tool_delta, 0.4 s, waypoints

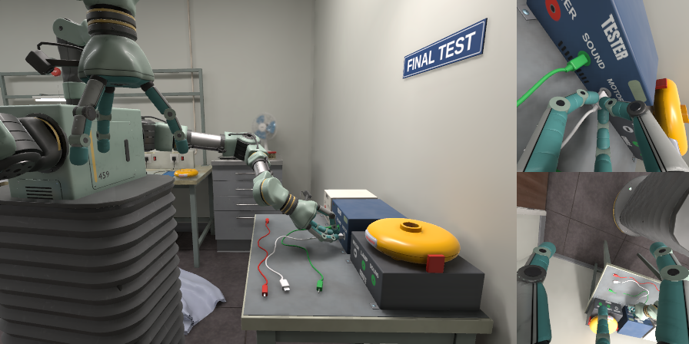R -198 35 401, 0 100 0, 19 0 98, 142, tips 0 -82 147, 71 41 147, -71 41 147. L 226 332 768, 84 54 -3, 54 -84 0, 6, tips 0 2 144, 15 -7 144, -13 -7 144. Base. Camera 386, 0 18 98, 100 1 0

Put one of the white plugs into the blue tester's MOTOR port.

R499500500 L502505505499500500499t500493496i473509483m527510482 B500500500
